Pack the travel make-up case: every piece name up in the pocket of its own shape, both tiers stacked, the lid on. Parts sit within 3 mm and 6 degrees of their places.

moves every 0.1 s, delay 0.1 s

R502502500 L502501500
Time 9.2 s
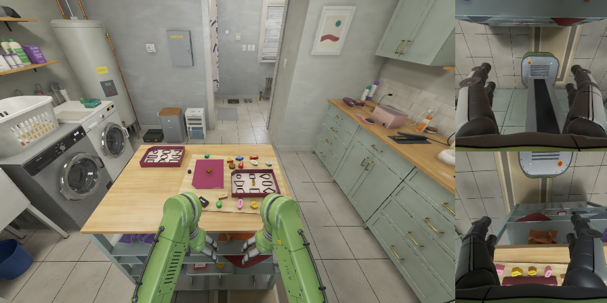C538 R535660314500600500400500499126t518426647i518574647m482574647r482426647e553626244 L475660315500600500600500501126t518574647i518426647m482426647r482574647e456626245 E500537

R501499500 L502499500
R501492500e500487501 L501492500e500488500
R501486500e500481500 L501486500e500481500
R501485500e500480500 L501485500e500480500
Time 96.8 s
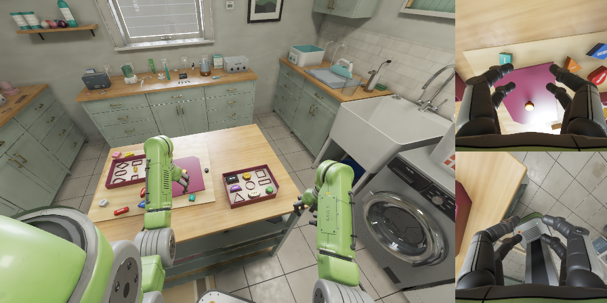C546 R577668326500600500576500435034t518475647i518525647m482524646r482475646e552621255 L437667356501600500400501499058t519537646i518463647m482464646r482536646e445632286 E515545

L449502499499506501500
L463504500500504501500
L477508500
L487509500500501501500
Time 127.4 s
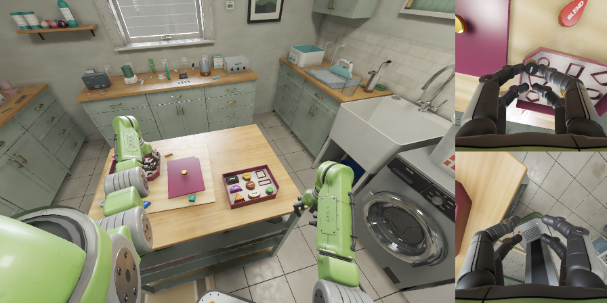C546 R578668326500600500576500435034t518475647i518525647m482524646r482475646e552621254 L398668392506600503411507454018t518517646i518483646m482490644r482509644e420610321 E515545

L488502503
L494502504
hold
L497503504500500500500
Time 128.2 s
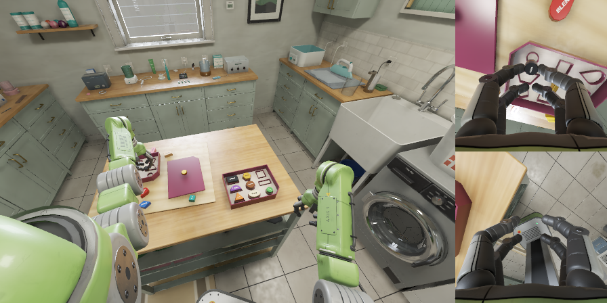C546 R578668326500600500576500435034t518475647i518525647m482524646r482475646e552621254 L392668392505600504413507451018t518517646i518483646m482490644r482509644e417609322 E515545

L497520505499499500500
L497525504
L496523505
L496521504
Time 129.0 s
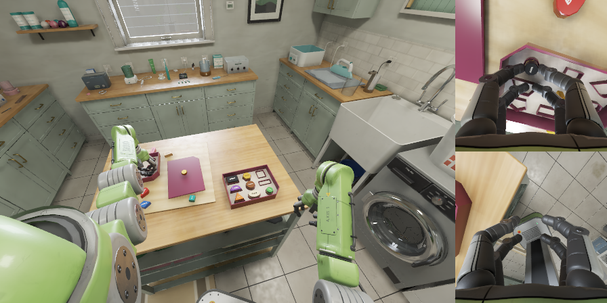C546 R578668326500600500576500435034t518475647i518525647m482524646r482475646e552621254 L392680392505600503414506450018t518517646i518483646m482490644r482509644e417610323 E515545

L496504505
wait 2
Lt500497499i500504499
Lt500501500i500501500
Li500499500m500499500r500501500
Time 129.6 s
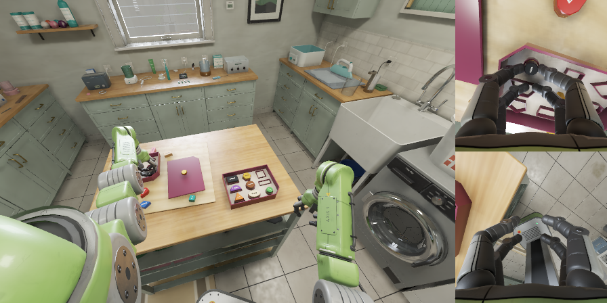C546 R578668326500600500576500435034t518475647i518525647m482524646r482475646e552621254 L392680392505600503414506450018t518517646i518483646m482490644r482509644e417610323 E515545

Lt500502500i500498500m500498500r500502500
Lt500502500i500498500m500497500r500503500
Lt500503500i500497500m500496500r500504500
Lt500502500i500498500
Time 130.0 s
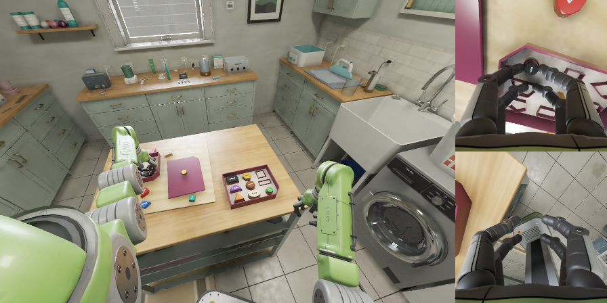C546 R578668326500600500576500435034t518475647i518525647m482524646r482475646e552621254 L392680392505600503414506450022t518519647i518481647m482488644r482511644e417610323 E515545

hold
hold
Lt500499500
L497501505m500497501r500505501
L497494505t501500500m500496502r500506502
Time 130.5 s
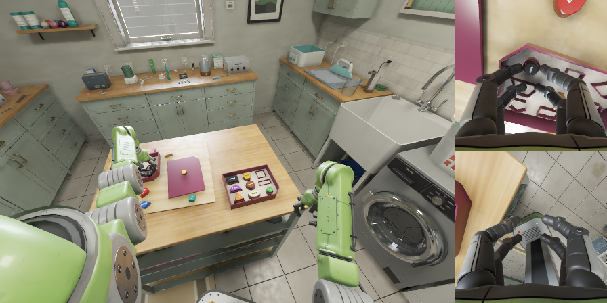C546 R578668326500600500576500435034t518475647i518525647m482524646r482475646e552621254 L392680392505600503414506450026t518521647i518479647m482485644r482514644e417610323 E515545

L497485504t500501500m500495502r500506502
L496478502500501500500m500496501
L494478496500506500500m500497501r500503501
L492484488500514500500
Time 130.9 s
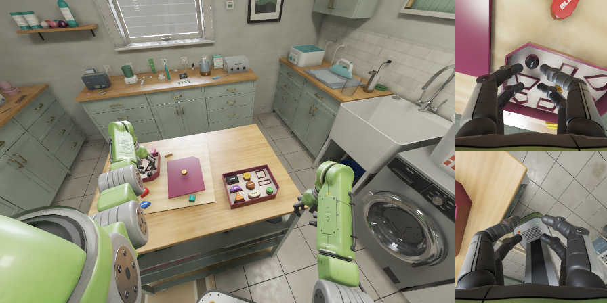C546 R578668326500600500576500435034t518475647i518525647m482524646r482475646e552621254 L392672392505600504413506451026t518522647i518479647m482480646r482520646e417610322 E515545

L489493477500525501500
L485499466500535502500
L482502456500543502500
L481502450499548502500
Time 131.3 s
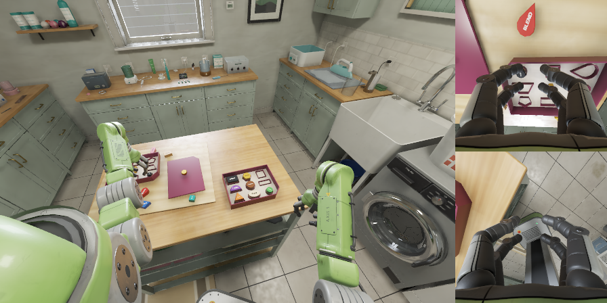C546 R578668326500600500576500435034t518475647i518525647m482524646r482475646e552621254 L388668380504600503401504487027t518522647i518479647m482479647r482521647e417615314 E515545

L480502446499550502500
L479503445499551502500
L479503446499550502500
L479503447499548502500
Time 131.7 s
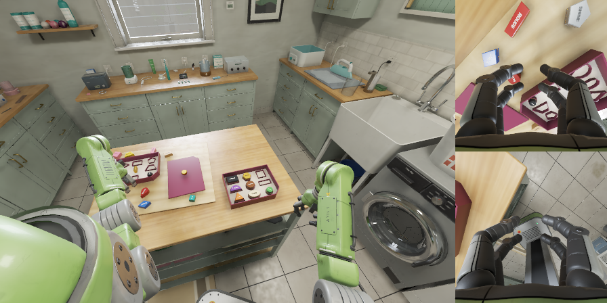C546 R578668326500600500576500435034t518475647i518525647m482524646r482475646e552621255 L381668358502600501416501554027t518522647i518479647m482479647r482521647e419621299 E515545

L481503452498541502500
L484504460498532501500
L487506472498521500500
L491509483499511500500
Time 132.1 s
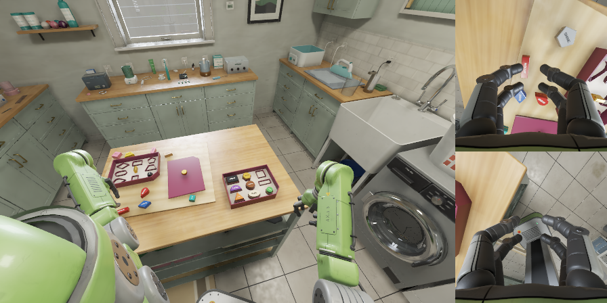C546 R578668326500600500576500435034t518475647i518525647m482524646r482475646e552621255 L375668339500600500454500589027t518522647i518479647m482479647r482521647e422622287 E515545

L494510492
L496509497
L497506500
hold
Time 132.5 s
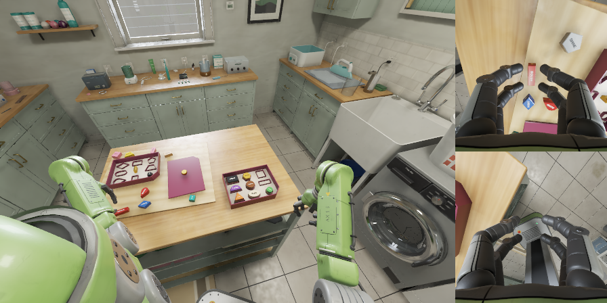C546 R578668326500600500576500435034t518475647i518525647m482524646r482475646e552621255 L374671335500600500460500592027t518522647i518479647m482479647r482521647e422622284 E515545

hold
L498503501
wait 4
L497504501
hold
hold
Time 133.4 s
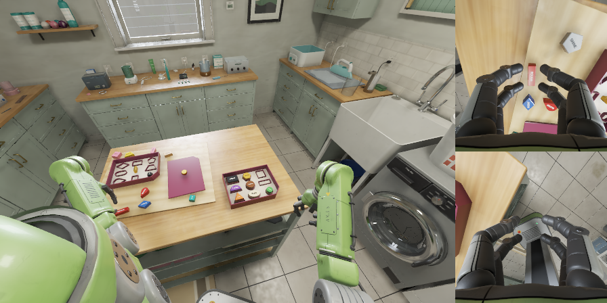C546 R578668326500600500576500435034t518475647i518525647m482524646r482475646e552621255 L374671335500600499460500591027t518522647i518479647m482479647r482521647e422623284 E515545

L497503501
hold
L497504501t500501500i500499500m500499500r500501500
L497511501500501500500
L497519502
L497523502i500499500m500499500r500501500
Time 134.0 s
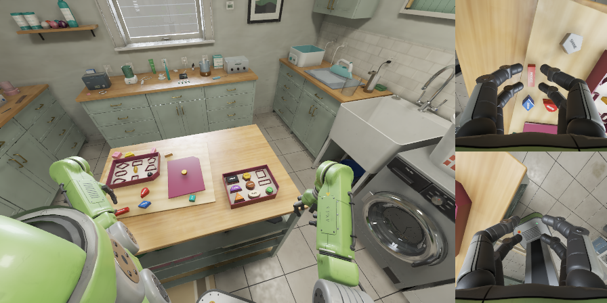C546 R578668326500600500576500435034t518475647i518525647m482524646r482475646e552621255 L373672336499600500460500592028t518522647i518478647m482478647r482522647e422623284 E515545

L497522502
L498520501
L498516500
L498512500
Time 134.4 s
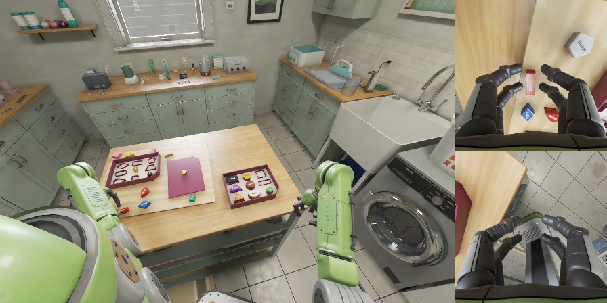C546 R578668326500600500576500435034t518475647i518525647m482524646r482475646e552621255 L373680336500600499460500592029t518523647i518478647m482478647r482523647e422626284 E515545

L497508501
hold
L498504501
hold
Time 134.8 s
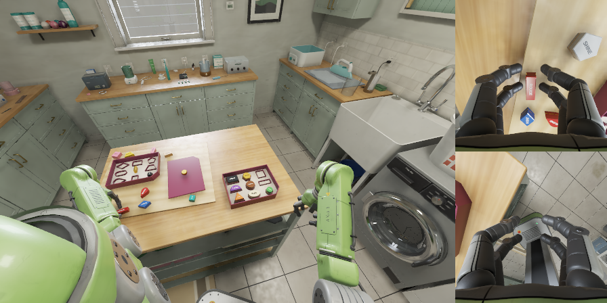C546 R578668326500600500576500435034t518475647i518525647m482524646r482475646e552621255 L373682336499600500460500592029t518523647i518478647m482478647r482523647e422627284 E515545

hold
hold
Lt500495500i500506500m500506500r500495500
hold
Lt500495500r500495500
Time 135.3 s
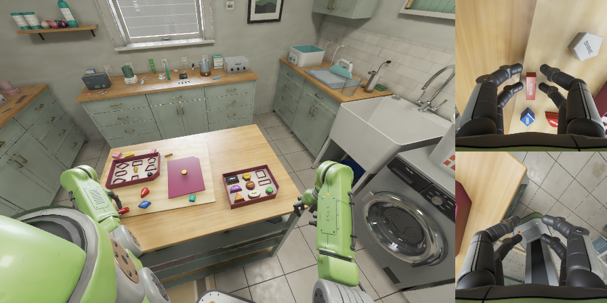C546 R578668326500600500576500435034t518475647i518525647m482524646r482475646e552621255 L373682336499600500460500592024t518520647i518480647m482480647r482521647e423628283 E515545

Lt500495500i500505500m500505500r500495500
Lt500496499i500506498m500506498r500494498
Lt500498500i500502500m500502500r500498500
L497500501t500498499i500503498m500504498r500496498
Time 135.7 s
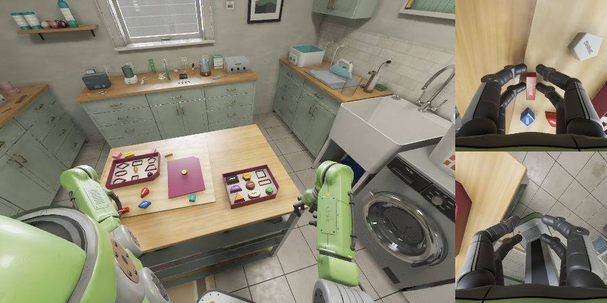C546 R578668326500600500576500435034t518475647i518525647m482524646r482475646e552621255 L373682336499600500460500592012t518514646i518486646m482485647r482516646e423628283 E515545

L497493501t500497499i500505499m500507498r500493498
L498484501t500500501i500499501m500501500r500498500
L499475502t500501501i500498501m500501500
L501474506r500498500
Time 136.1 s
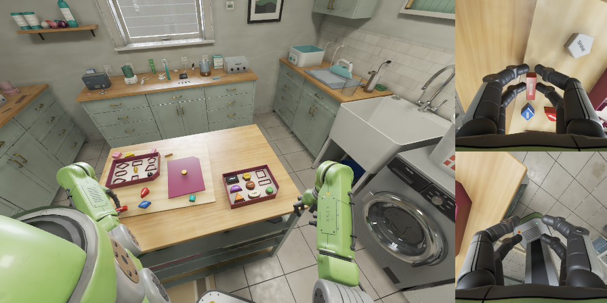C546 R578668326500600500576500435034t518475647i518525647m482524646r482475646e552621255 L373677336499600500460500592009t518513646i518488646m482485647r482516647e422626283 E515545

L505478512500501499500
L513488522r500497499
L520495532500501500500m500503499r500496499
L529501540500502500500
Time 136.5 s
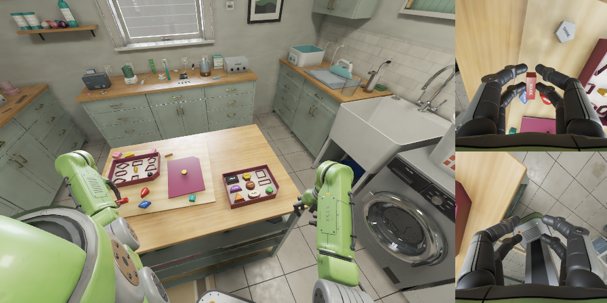C546 R578668326500600500576500435034t518475647i518525647m482524646r482475646e552621255 L378668342500600500461500592012t518514647i518486646m482484647r482516647e422622286 E515545

L537503544r500496499
L542503545500502499500r500496499
L546502544m500504499
L549502542501502500500r500496499
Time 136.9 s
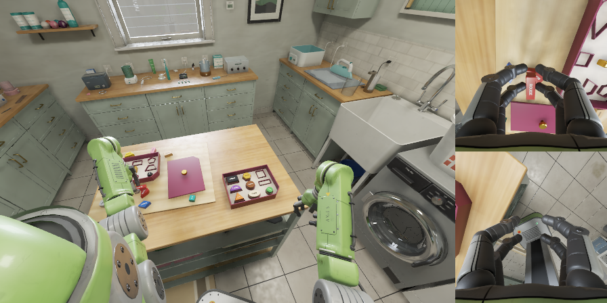C546 R578668326500600500576500435034t518475647i518525647m482524646r482475646e552621255 L394668359500600499463501593012t518514647i518486646m482484647r482515647e426621294 E515545

L553502539501502500500r500495499
L556502537
L558502534500502499500m500505499
L561502530r500495498
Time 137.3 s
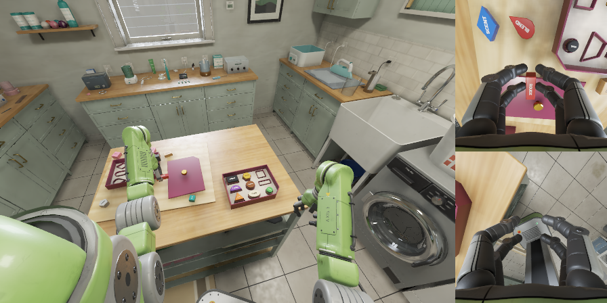C546 R577668326500600500576500435034t518475647i518525647m482524646r482475646e552621255 L416668375499600499465500594012t518514647i518486646m482484647r482515647e433620303 E515545

L563501527501502499500
L565501523501502499500m500506498
L567501519501502499500r500495498
L569502515
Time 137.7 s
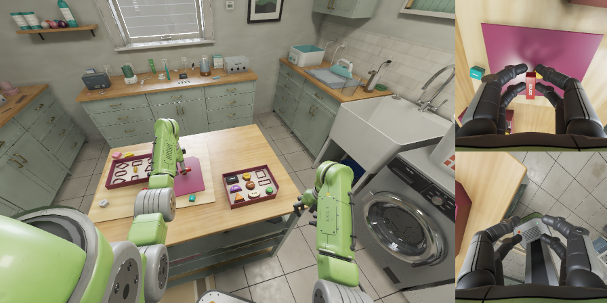C546 R577668326500600500576500435034t518475647i518525647m482524646r482475646e552621254 L443668385500600499468500595012t518514647i518486646m482484647r482515647e443619310 E515545

L571502512501502499500m500506497
L572501508500502499500m500507497
L573501504500502500500
L573500499500502500500
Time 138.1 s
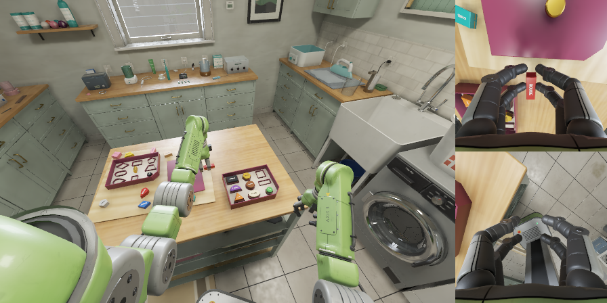C546 R577668326500600500576500435034t518475647i518525647m482524646r482475646e551621254 L472669390500600499470500595012t518514647i518486646m482485647r482515647e455618315 E515545

L574501494501502499500r500494497
L575501489501502499500
L575501484
L573500480500502499500m500507498r500493498
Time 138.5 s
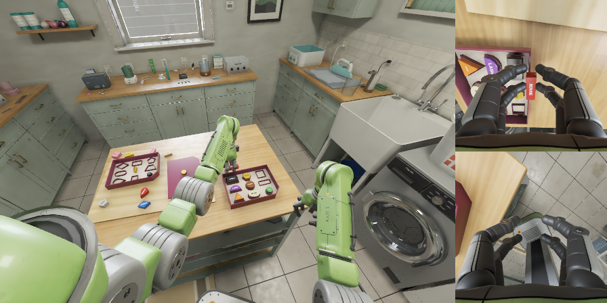C546 R577668326500600500576500435034t518475647i518525647m482524646r482475646e551621254 L503669388499600500473500596012t518514647i518486646m482485647r482515646e469616317 E515545

L570500477
L561500476
L549500477500501499500
L532500482
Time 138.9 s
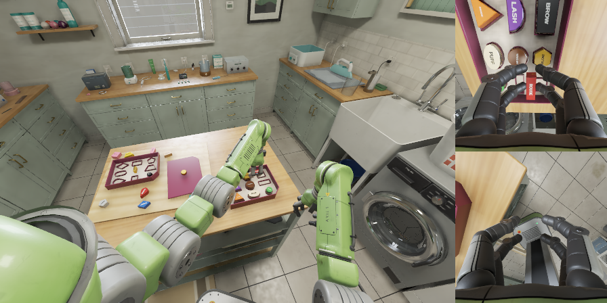C546 R577668326500600500576500435034t518475647i518525647m482524646r482475646e551621254 L531669379499600500474500597012t518514647i518486646m482485647r482515647e484613315 E515545

L517499488
L506500493r500492498
hold
Lm500508497
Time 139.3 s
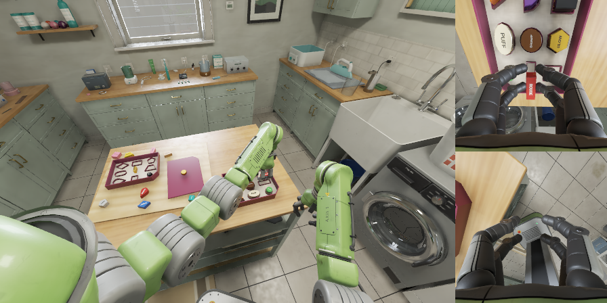C546 R577668326500600500576500435034t518475647i518525647m482524646r482475646e551621254 L539669375500600500475500597012t518514647i518486646m482485647r482515647e489612314 E515545

Lr500492497
hold
hold
L496507498501500498500
L496514498501500497500
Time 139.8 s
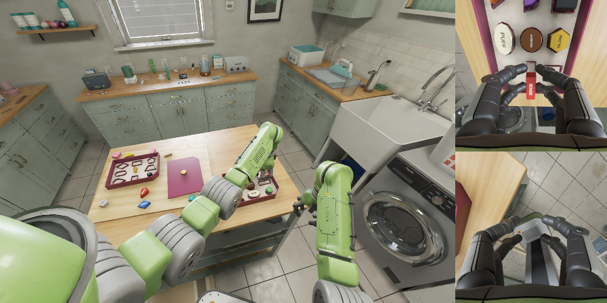C546 R577668326500600500576500435034t518475647i518525647m482524646r482475646e551621254 L539669375500600500475500597012t518514647i518486646m482485647r482515647e489612313 E515545

L496517498501500497500
L497514498m500509497
L497512498r500491497
L497507498
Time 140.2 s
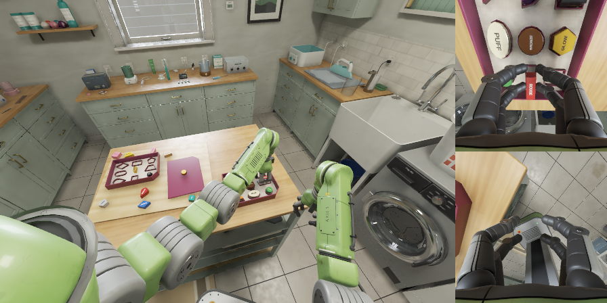C546 R577668326500600500576500435034t518475647i518525647m482524646r482475646e551621254 L539675375503600501475500597012t518514647i518486646m482485647r482515647e487616312 E515545

L497504498
hold
Lr500491496
hold
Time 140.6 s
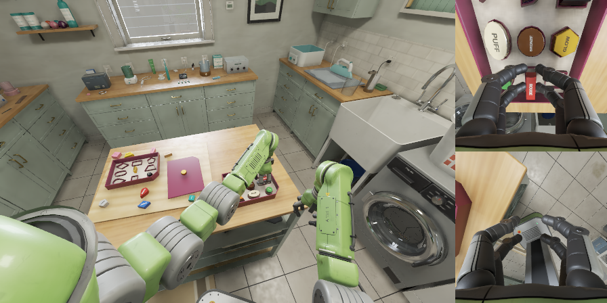C546 R577668326500600500576500435034t518475647i518525647m482524646r482475646e551621254 L539677375503600501475500597012t518514647i518486646m482485647r482515647e487617312 E515545

hold
hold
L498506498m500510497
L498511498500499500500
